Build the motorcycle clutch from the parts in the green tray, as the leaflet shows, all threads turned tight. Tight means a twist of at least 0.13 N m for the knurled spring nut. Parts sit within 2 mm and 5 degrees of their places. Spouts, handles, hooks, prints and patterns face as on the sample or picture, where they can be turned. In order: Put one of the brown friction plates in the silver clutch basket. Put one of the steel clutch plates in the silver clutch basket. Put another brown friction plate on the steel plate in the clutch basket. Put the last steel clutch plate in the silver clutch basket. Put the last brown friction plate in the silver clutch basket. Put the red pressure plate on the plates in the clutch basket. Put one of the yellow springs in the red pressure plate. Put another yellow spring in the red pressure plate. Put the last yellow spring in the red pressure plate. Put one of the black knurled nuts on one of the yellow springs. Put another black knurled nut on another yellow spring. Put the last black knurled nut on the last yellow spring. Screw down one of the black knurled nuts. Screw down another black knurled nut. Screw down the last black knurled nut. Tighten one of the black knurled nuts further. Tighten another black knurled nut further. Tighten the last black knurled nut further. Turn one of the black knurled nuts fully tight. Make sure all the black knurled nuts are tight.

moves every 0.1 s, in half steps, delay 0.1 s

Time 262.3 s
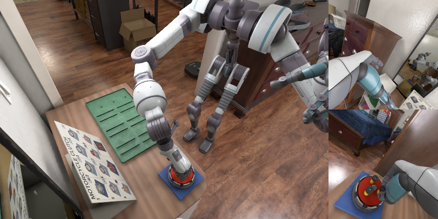C547 R526706340502600497565496424008t522536653i524576655m509554593e480641469 L595589345418554481483509598119t521514652i530370654m506370654e701658389

Rm500500496
Ri503480493m500500496
Rm500500496
Rm500500496
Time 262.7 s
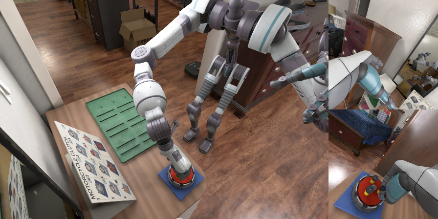C547 R526706340502600497565496424006t521538653i524575654m509554587e479641469 L595589345418554481483509598119t521514652i530370654m506370654e701658389

hold
R500500500500502500500m500500496
R500500500500516500500
R500500500500532500500m500500496e481482512
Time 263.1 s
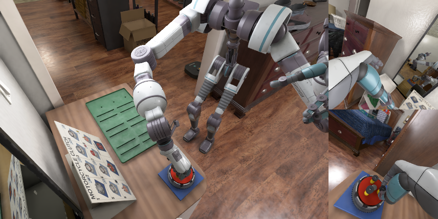C547 R526706340502600497563496423006t521538653i524575654m509554583e479641469 L595589345418554481483509598119t521514652i530370654m506370654e701658389

R500498500500538500500
R499498499500540500500m500501498
R497500500500540500500
R500500500500538500500
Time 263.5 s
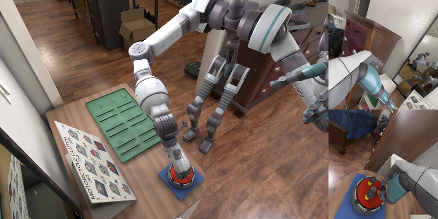C547 R526706340502600497539497408007t520538653i524575654m509555580e476638471 L595589345418554481483509598119t521514652i530370654m506370654e701658390

R500498500500524500500
hold
Rt506521493m500501499
hold
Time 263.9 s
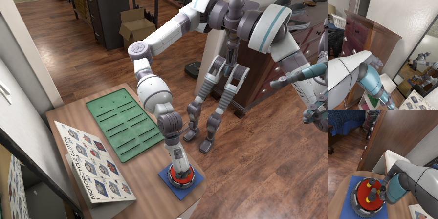C547 R526706340501600497526497404007t519538653i524575654m509555579e475638472 L595589345418554481483509598119t521514652i530370654m506370654e701658390

R497498500500502500500
R499500499500512500500
R500500500500522500500
R500498500500528500500e500500500
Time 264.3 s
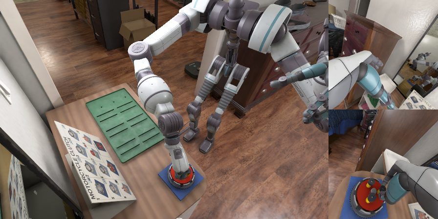C547 R526706340501600497521497402007t520538652i524575654m509556578e475638472 L595589345418554481483509598119t521514652i530370654m506370654e701658390

R500500500500528500500
R500498500499528501500
R500498500499526501500
R500500500500518500500
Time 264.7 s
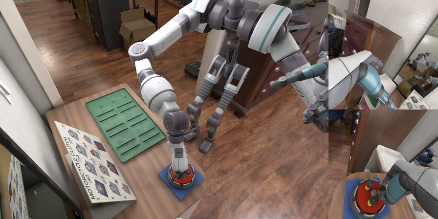C547 R526706340500600496500496400007t520538652i524575654m509556578e475639472 L595589345418554481483509598119t521514652i530370654m506370654e701658389

hold
Rt506522494
hold
R500498500500502500500
R500500500501514501500
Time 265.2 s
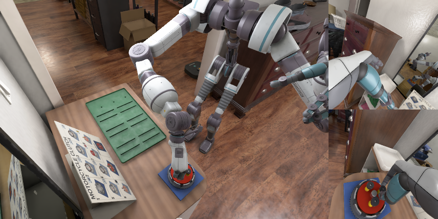C547 R526706340500600496495496400007t520538653i524575654m509556578e476640472 L595589345418554481483509598119t521514652i530370654m506370654e701658389

R500500500501528501500e508504491
R500498500500534500500
R500498500500534500500
R499498501499522501500
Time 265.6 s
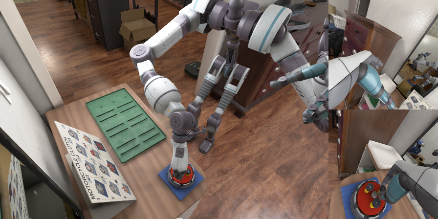C547 R526706340500600497479497402007t520538653i524575654m509556578e477641470 L595589345418554481483509598119t521514652i530370654m506370654e701658389

hold
R500500500
hold
R500500500500504500500t507522493i503482494
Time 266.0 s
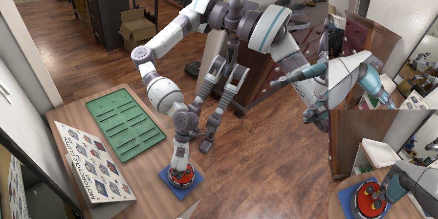C547 R526706340499600496470496405007t520538653i524575654m509556578e479642470 L595589345418554481483509598119t521514652i530370654m506370654e701658389

R500500500500516500500
R500500500500528500500e515502487
R500500500500534500500
R500500500501534501500
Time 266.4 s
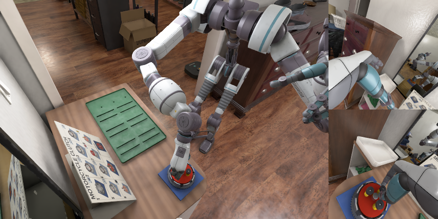C547 R526706340499600496457496410007t520538653i524575654m509556578e480643468 L595589345418554481483509598119t521514652i530370654m506370654e701658389

R500500500501522501500
hold
hold
R500498500500502500500
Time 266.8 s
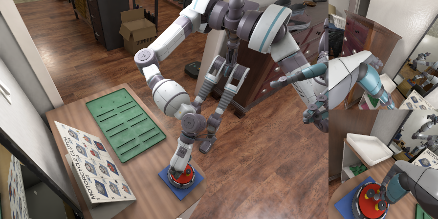C547 R526706340498600497446496416007t520538653i524576654m509556578e483644466 L595589345418554481483509598119t521514652i530370654m506370654e701658389

R500500500500514500500t508522493
R500500500500524500500
R500500500500530500500
R500500500500530500500e523502481
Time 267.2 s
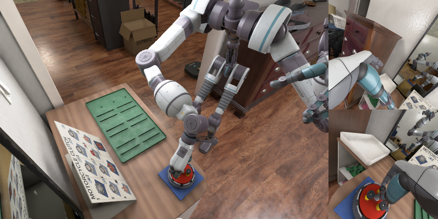C547 R526706340498600497435497424007t520538653i524576654m509556578e487646464 L595589345418554481483509598119t521514652i530370654m506370654e701658389

R500500500501520501500
hold
hold
hold
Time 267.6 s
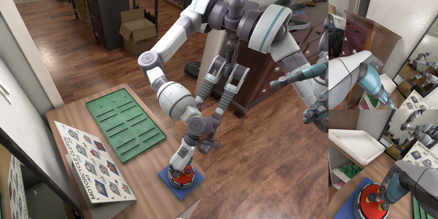C547 R526706340498600498428497430007t520538653i524576654m509556578e489645462 L595589345418554481483509598119t521514652i530370654m506370654e701658389

R500500500500506500500
R500500500500514500500
R500500500500522500500t509522493
R500500500500524500500
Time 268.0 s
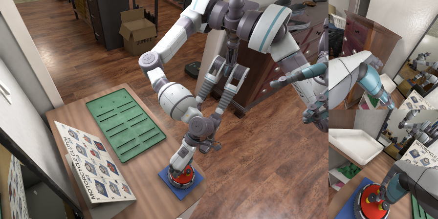C547 R526706340498600498424497435007t520538653i524576654m509556578e490646461 L595589345418554481483509598119t521514652i530370654m506370654e701658389

R500500500500518500500
hold
R500500500500504500500
hold
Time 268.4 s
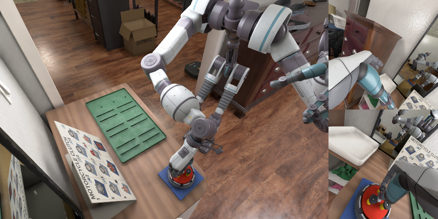C547 R526706341498600498418497443007t521538653i524576654m509556578e493647459 L595589345418554481483509598119t521514652i530370654m506370654e701658389

hold
Rt504511497i501490497
Rt501500500i500499500
Rt500499500i500501500
hold
Rt501500500i500501500
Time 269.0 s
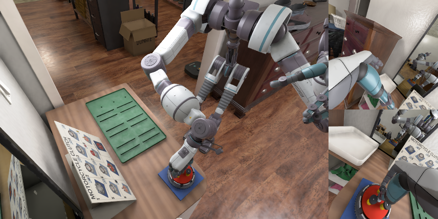C547 R526706341498600498418497443010t520536653i524577655m509556578e493647459 L595589345418554481483509598119t521514652i530370654m506370654e701658389

Rt501499500i500501500
Rt501498500i500502500
Rt501498500
hold
Ri499501500m500499505
Ri499502500m500498509
Rm500499510
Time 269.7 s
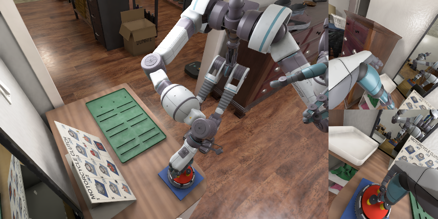C547 R526706341498600498418497444013t521534653i524580655m509556579e493647459 L595589345418554481483509598119t521514652i530370654m506370654e701658389

Rm500498506
Rm500499504
R500498500m499500503
hold
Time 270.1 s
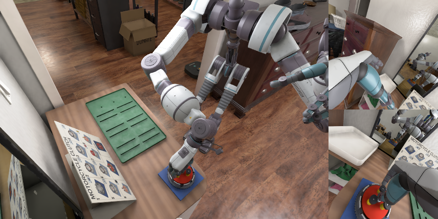C547 R526706341498600498418497444013t521534653i523582655m509553589e493647459 L595589345418554481483509598119t521514652i530370654m506370654e701658389

Rm500501503
R500492500
R500474500496504499500
R502464510488510495500e483494509
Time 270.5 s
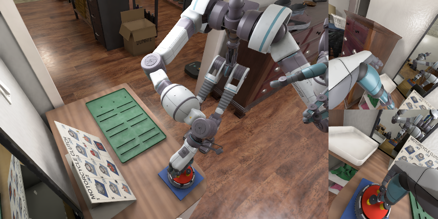C547 R526704340498600497417497444014t521534653i523582655m509554593e493646459 L595589345418554481483509598119t521514652i530370654m506370654e701658389

R505468527481518491500
R509480541475524488500
R513494550474526487500
R513508548475526488500
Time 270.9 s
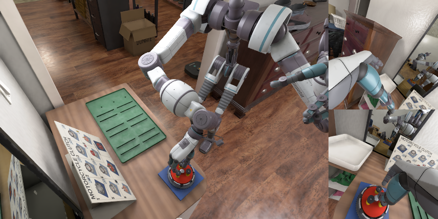C547 R527699345502599485411495454014t521534653i523582655m509554593e488649464 L595589345418554481483509598119t521514652i530370654m506370654e700658390

R512526541475524488500e492548541
R511534526481518491500
R505536513
R506524497499502499500
